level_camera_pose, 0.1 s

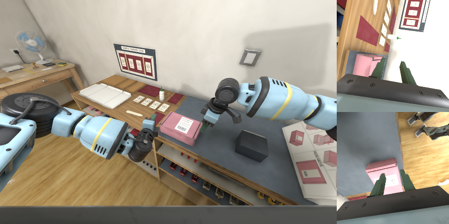R 168 403 355, -16 98 9, -50 0 -87, 40. L -76 421 419, 13 24 96, 12 -97 22, 40. Base. Head 0 41. Camera 584, 0 66 75, 100 0 0
R542601339484598509450500413040 L481605355513524596512403522040 B500500500 E500500

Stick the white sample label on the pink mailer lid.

done
